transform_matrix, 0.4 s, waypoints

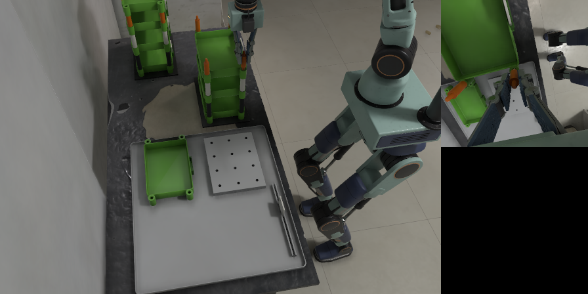R 430 -164 300, -1 0 -100, -100 0 1, 15. Base. Camera 653 800 1128, -9 -60 -80, -99 16 -1
matrix: -0.003 -1.000 -0.006 0.430 -1.000 0.003 -0.004 -0.164 0.004 0.006 -1.000 0.300; gripper: 0.015
base: 0.000 0.000 0.000

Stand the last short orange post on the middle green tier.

matrix: -0.002 -1.000 -0.005 0.430 -1.000 0.002 -0.004 -0.164 0.004 0.005 -1.000 0.290; gripper: 0.000
